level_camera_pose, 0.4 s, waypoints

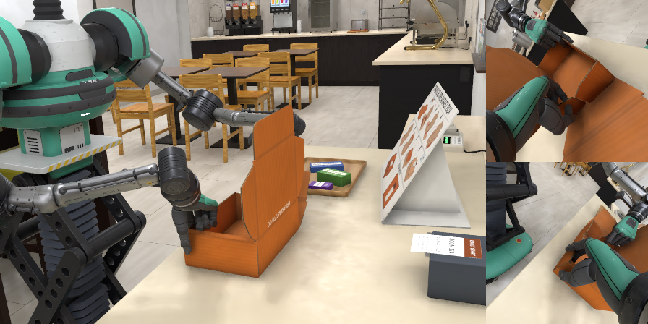R -130 447 954, -3 100 4, 20 -3 98, 32, tips 16 34 125, 24 100 126, 6 60 125, -10 41 60, -21 40 55. L 56 455 1122, 13 97 -19, 54 10 84, 0, tips 20 -36 106, 19 -50 107, 7 -45 62, -10 -43 56, -22 -42 50. Base. Camera 495, -2 28 96, 100 5 0
R468612488497600504520497598032t500500500i500500500m500500500r500500500l500500500 L514614530513597481554510584000t500500500i500500500m500500500r500500500l500500500 B500500500

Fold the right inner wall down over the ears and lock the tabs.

R468612488498600505520496598017t500504499i499501500m500498499r500500503l500499501 L514616531512597481555510583000t501482492i505518484r500501500
